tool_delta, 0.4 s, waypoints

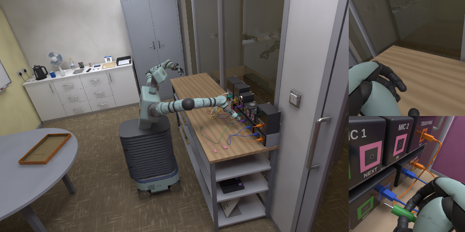R 376 931 1463, 45 87 18, 30 4 -95, 0, tips 15 29 90, 16 46 91, 6 38 52. L -14 770 2232, 49 85 -17, -32 0 -95, 19, tips 14 -17 90, 14 -61 92, 5 -36 62. Base. Camera 1013, -7 49 87, 99 13 0

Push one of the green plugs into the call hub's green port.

R495509557489498511499t503520487i505481486m500500500 L500500500500500500499t500500500i500499500m500500500 B500500500
